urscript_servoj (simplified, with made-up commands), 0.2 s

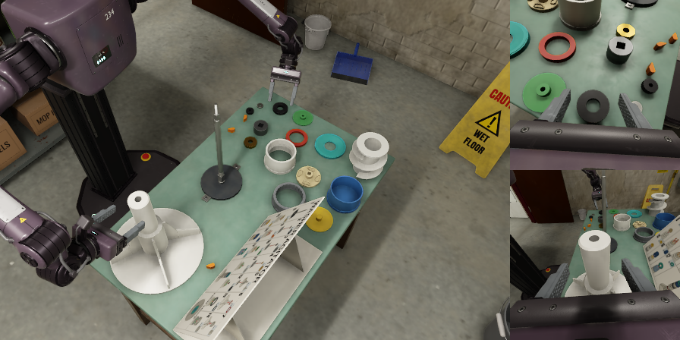R joints 119 75 -138 79 -61 75 -169, 442 -360 977, 0 91 -42, 100 0 0, 81. L joints 70 61 -113 55 -31 55 28, 507 410 748, 18 -68 -71, -97 -25 0, 74. Torso joints 698. Base. Camera 954 -664 1915, -26 52 -82, 88 48 2
right: servoj([2.0693, 1.3172, -2.4149, 1.3871, -1.0658, 1.3128, -2.9572])
right: rq_move(67)
left: servoj([1.2300, 1.0677, -1.9713, 0.9666, -0.5380, 0.9673, 0.4834])
left: rq_move(83)
set_torso([0.698])
set_base([0.000, 0.000, 0.0000])

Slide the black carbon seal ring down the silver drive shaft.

left: servoj([1.1677, 1.0220, -1.9524, 0.8974, -0.4976, 0.9867, 0.4888])
set_base([0.000, 0.000, 0.0002])
